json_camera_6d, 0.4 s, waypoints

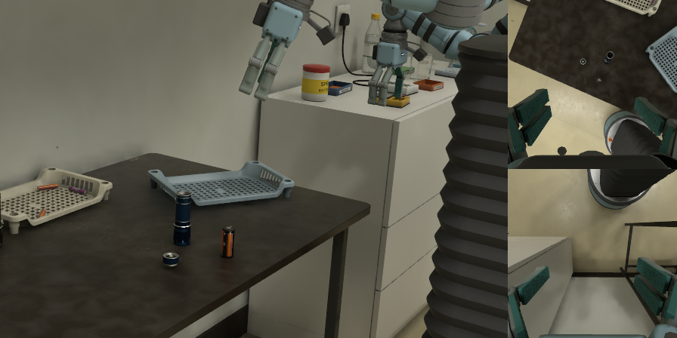R 333 -169 2106, -6 96 28, -52 21 -82, 120. L 6 -131 1398, -36 89 27, 14 -24 96, 120. Camera 1314, 6 -96 -28
{"right": {"position": [0.333, -0.169, 2.106], "rotation": [0.849, 0.197, -0.490, -0.525, 0.211, -0.825], "gripper": 0.120}, "left": {"position": [0.006, -0.131, 1.398], "rotation": [-0.922, -0.386, 0.035, 0.137, -0.240, 0.961], "gripper": 0.120}}

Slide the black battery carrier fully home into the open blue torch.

{"right": {"position": [0.333, -0.169, 2.107], "rotation": [0.849, 0.196, -0.491, -0.525, 0.212, -0.824], "gripper": 0.120}, "left": {"position": [-0.011, -0.102, 1.429], "rotation": [-0.951, -0.289, -0.109, -0.025, -0.279, 0.960], "gripper": 0.120}}
